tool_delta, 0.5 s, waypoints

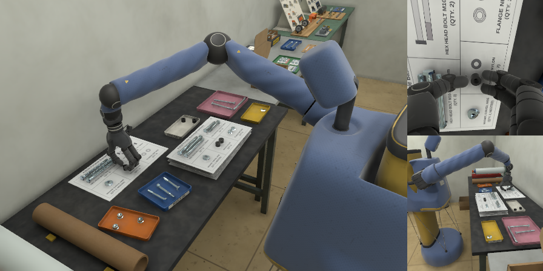R -348 865 1087, 7 100 -4, 86 -8 -50, 23, tips 0 -24 159, 15 22 161, -15 22 161. Base. Camera 881, -1 55 83, 100 2 0

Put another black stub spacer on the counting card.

R531502461500500512501t500500500i500500500m500500500 B500500500
